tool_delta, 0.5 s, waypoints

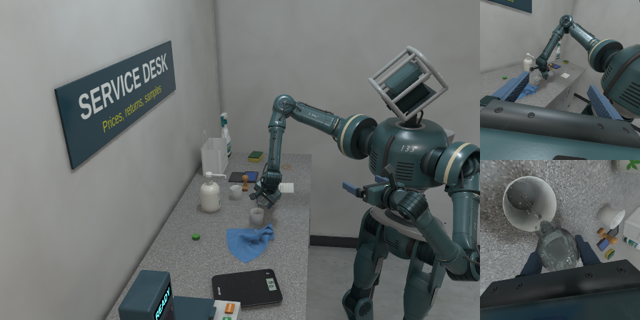R 69 890 1624, -15 81 56, -73 -47 50, 56. L 354 585 1167, -38 10 92, 93 4 37, 110. Camera 958, -2 39 92, 100 4 0

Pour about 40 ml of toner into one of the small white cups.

R499501498499496498491 L500500500
